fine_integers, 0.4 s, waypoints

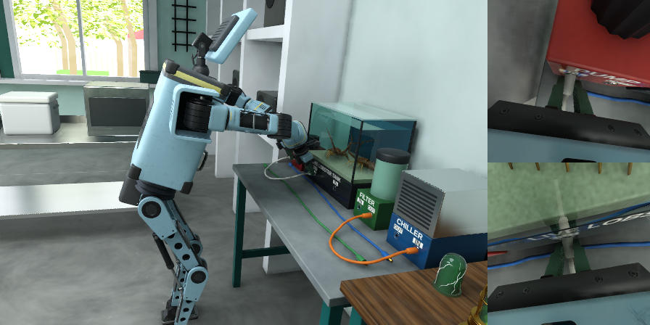R 654 40 855, 51 1 -86, 2 -100 -1, 17. L 649 302 856, 50 2 -86, 2 -100 -1, 17. Base. Camera -108 -1414 1415, 26 91 -31, 97 -25 6
65358,4045,85544,-30220,-236,-8235,1738,64908,30156,85578,-30200,-195,-8130,1733,0,0,0

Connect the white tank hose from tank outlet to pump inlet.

65046,4049,85546,-30225,-237,-8223,3638,64590,30156,85581,-30206,-205,-8090,3633,-68,-8,4
